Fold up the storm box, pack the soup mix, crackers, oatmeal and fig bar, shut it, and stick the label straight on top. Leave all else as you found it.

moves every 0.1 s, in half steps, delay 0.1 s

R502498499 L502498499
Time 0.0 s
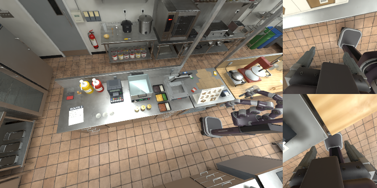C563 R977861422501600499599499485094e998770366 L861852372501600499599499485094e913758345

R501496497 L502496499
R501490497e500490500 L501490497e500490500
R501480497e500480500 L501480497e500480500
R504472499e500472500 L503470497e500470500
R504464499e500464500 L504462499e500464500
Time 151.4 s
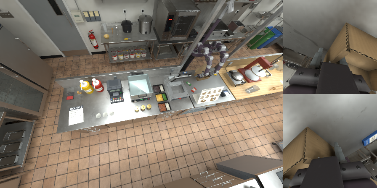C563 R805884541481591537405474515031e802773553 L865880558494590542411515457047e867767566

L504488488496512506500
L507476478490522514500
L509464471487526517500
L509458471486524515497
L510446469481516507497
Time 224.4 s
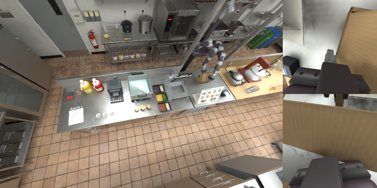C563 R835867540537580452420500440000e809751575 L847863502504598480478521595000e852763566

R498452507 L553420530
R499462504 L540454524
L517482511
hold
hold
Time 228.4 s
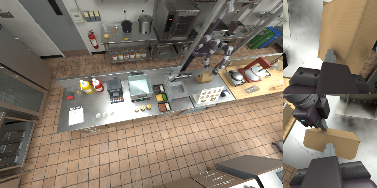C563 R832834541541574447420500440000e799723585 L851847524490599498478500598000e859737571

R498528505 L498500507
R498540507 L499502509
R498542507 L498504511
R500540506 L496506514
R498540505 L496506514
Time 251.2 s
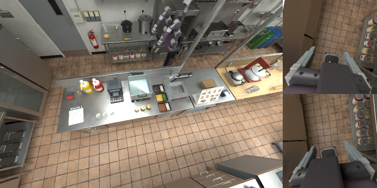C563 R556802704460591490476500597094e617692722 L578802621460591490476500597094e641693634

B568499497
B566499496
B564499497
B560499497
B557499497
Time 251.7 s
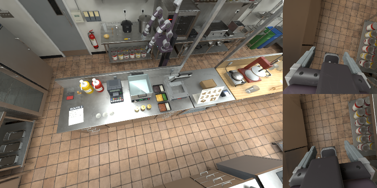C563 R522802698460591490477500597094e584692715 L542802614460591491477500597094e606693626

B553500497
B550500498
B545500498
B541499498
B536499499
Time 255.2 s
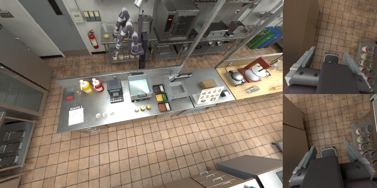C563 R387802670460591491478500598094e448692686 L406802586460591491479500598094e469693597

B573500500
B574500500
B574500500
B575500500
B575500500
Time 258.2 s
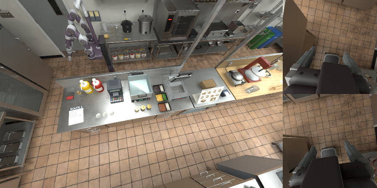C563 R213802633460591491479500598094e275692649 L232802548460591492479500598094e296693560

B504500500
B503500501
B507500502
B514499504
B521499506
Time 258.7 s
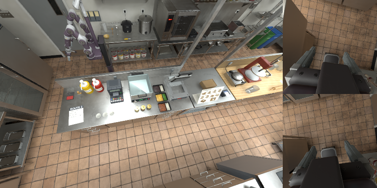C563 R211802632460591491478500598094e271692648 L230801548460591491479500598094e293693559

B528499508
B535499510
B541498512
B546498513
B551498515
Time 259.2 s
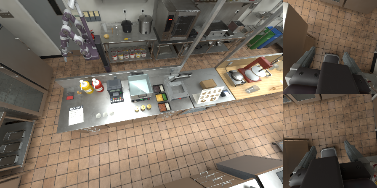C563 R194802626460591490475500597094e255692644 L216802542460591490476500597094e279693555

B556498517
B560498518
B564498518
B567498519
B568497520
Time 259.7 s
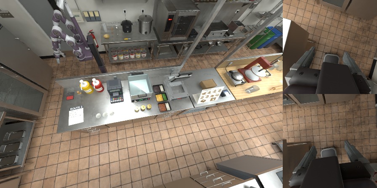C563 R168802614461591487470500595094e224692635 L195801532461591488471500596094e253693548

B570497521
B571498521
B571498521
B571498521
B569498520
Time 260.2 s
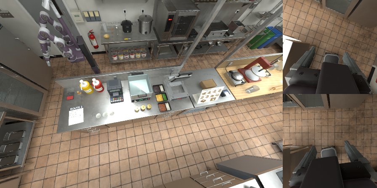C563 R129802594462591484463500593094e187692620 L162802514462591485463500593094e222693536

B568498519
B565497519
B561497518
B558498517
B553498515
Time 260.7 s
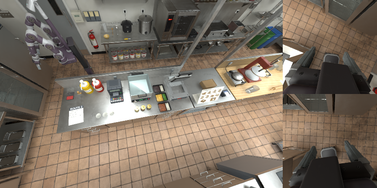C563 R096802574464591482456500590094e153692605 L135802497463591482456500590094e194693523

B548498514
R504498501 B542498513
B537499511
B531499509
B524499507
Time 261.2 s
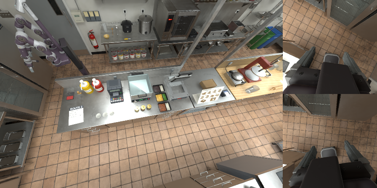C563 R076802560465591480452500588094e130692592 L118802484464591481452500588094e175693512

B517499505
B510500503
B505500502
B504500504
B508499508
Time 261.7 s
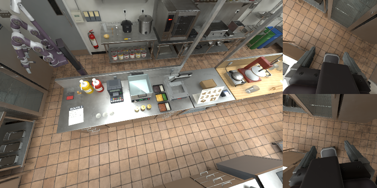C563 R068802553465591479450500587094e122692588 L111802478465591480451500587094e169693509

B515499514
B521498520
B527498526
B532498532
B537499537
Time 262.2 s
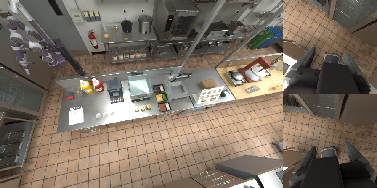C563 R062802544466591477445500584094e113692581 L109802472466591478446500584094e164693504

B542499541
B547498546
B552498551
B555499555
B559499559
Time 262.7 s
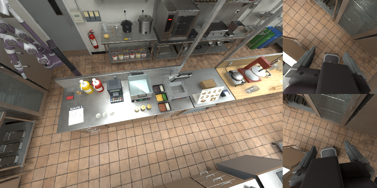C563 R047802515470591472433500574094e091692560 L105802451469591473433500574094e154693492

B562498561
B565498564
B568499567
B569499568
B571499570
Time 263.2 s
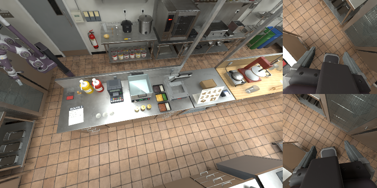C563 R034802476476591467419500559094e067692524 L104802425476591467420500560094e143693472

B572499571
B572499571
B572499571
B573499572
B571499570
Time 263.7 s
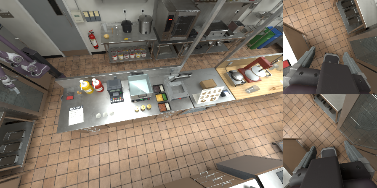C563 R030802422485591462407500537094e050692477 L110802391485591462407500537094e136693447

B570499569
B568499567
B564499563
B562499561
B559499559
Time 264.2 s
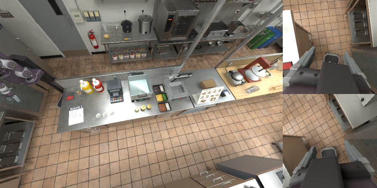C563 R039802371495591460401500513094e045692430 L125802360495591460401500513094e136693422

B555498555
B552498551
B547498546
B543498542
B537498537
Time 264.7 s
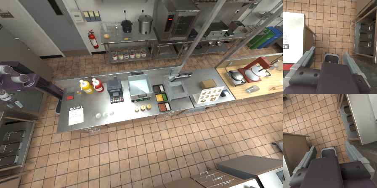C563 R057802330504591460400500491094e049692393 L143802338503591459400500491094e140693403

B532499532
B527499526
B521499520
B515499515
B509499509
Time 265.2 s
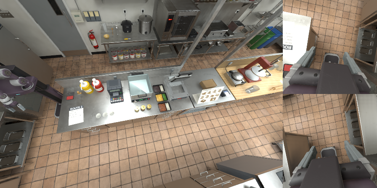C563 R070802311508591460402500480094e055692373 L155802328508591460402500481094e144693393

hold
hold
hold
hold
hold
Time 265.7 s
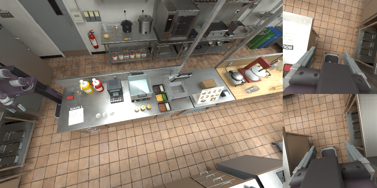C563 R072802309509591460402500479094e055692370 L156802328509591460402500479094e145693391

hold
hold
hold
hold
hold
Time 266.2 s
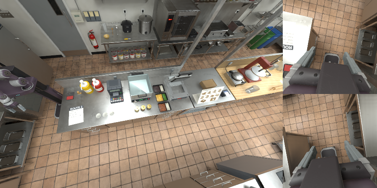C563 R072802308509591460402500479094e056692370 L156802327508591460402500479094e145693391

B503500501
B507499501
B512499502
B516499503
B521498505
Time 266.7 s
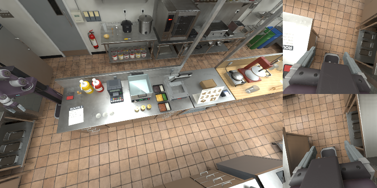C563 R072802307509591460402500478094e056692367 L157801326509591460402500479094e145693389

B526498506
B530498506
B535497507
B539496508
B543497509
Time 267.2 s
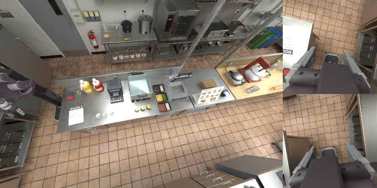C563 R077802292510591460403500476094e059692353 L160802313509591460403500477094e148693376

B546497510
B551496510
B554496511
B557496512
B560495513
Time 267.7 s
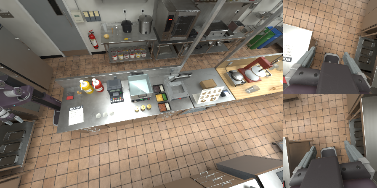C563 R085802267511591461404500473094e065692327 L168802291511591461404500473094e153693353

B563495513
B566495513
B567495514
B569495514
B570495515
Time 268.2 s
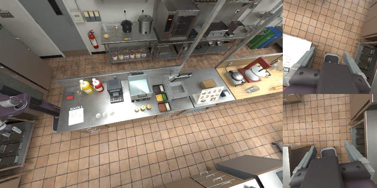C563 R096802234513591461405500468094e074692293 L178802261513591461405500469094e160693323

B572495515
B573495515
B574494515
B573494515
B574495515
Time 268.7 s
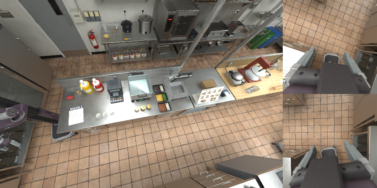C563 R112802197515591462407500463094e086692255 L192802229515591462407500464094e171693290

B574495515
B574495516
B571495515
B570495515
B569495514
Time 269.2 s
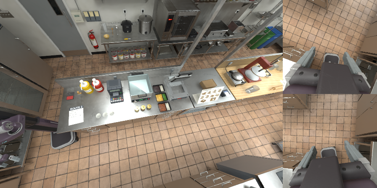C563 R130802160517591463409500458094e101692216 L209802196517591463409500458094e184693256

B568495514
B566495513
B564495513
B560495513
B558495512
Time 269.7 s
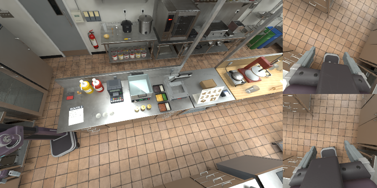C563 R148802128519591464411500454094e116692183 L225802168519591464411500454094e197693227

B554496511
B551496511
B547497510
B543497509
B541497508
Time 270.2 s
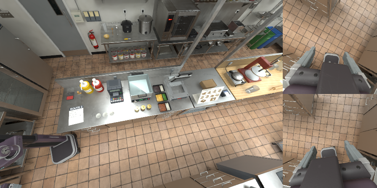C563 R164802102521591465413500450094e129692156 L238802146520591465413500450094e208693204

B536497507
B531497506
B526498506
B522498505
B518499504
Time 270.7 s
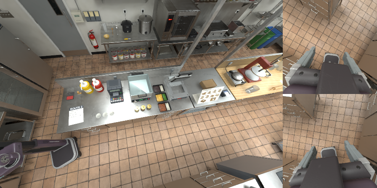C563 R174802086522591466415500448094e139692140 L248802132521591465415500448094e216693189

B513499503
B508499502
hold
B503500502
B507502507
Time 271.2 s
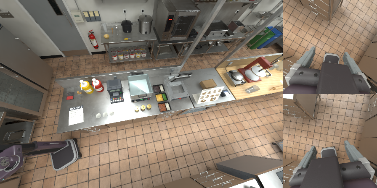C563 R178802081522591466415500447094e142692134 L251802127521591465415500447094e219693184

B514503512
B519503518
B525504523
B530505528
B536507532
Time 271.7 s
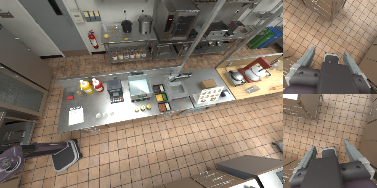C563 R188802077524591467418500443094e150692127 L259802127523591466418500443094e224693181

B541508538
B545509542
B549510546
B553511549
B558512553
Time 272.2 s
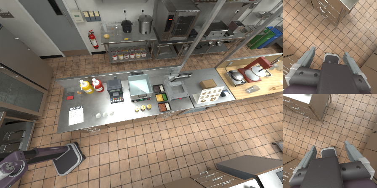C563 R219802066528591470427500432094e174692110 L282802125528591470426500432094e240693174

B561512557
B564513560
B566514562
B568515563
B570515565
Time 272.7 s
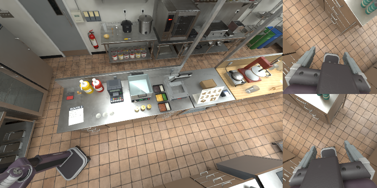C563 R261802058533591476440501420094e214692092 L312802127533591476440500420094e265693168

B571516566
B571516567
B571516567
B571515567
B571515566
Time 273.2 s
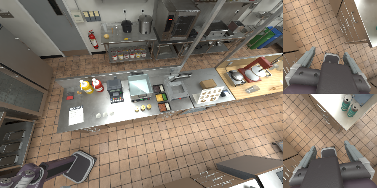C563 R318802060538591485461500408094e263692082 L351802140538591484461500408094e295693168

B570515565
B568515563
B566514562
B565514560
B562513558
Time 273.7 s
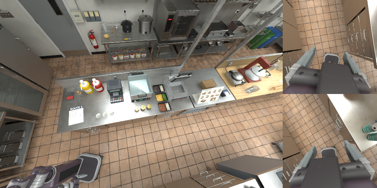C563 R376802077540591495486500401094e312692083 L387802162540591494486500401094e323693174

B558512554
B554511551
B551510547
B547509544
B542508539
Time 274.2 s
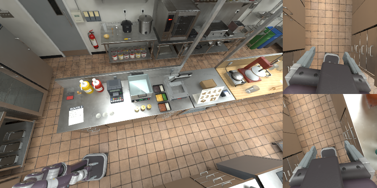C563 R415802099541591503506500400094e351692093 L410802185541591502505500400094e345693184

B537507534
B532506529
B527505525
B521504520
B515503514
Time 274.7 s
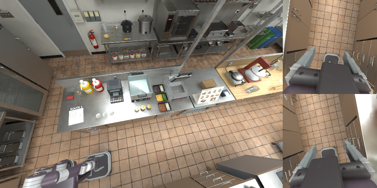C563 R436802116540591507517500401094e375692103 L421802201540591507516500401094e357693193

B509502509
B504500504
B503500501
B505500499
B508500499
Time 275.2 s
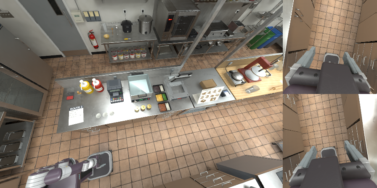C563 R442802122540591509521500402094e380692106 L424802206540591508520500402094e360693195

B511500500
B515501500
B519501500
B522501500
B525501500
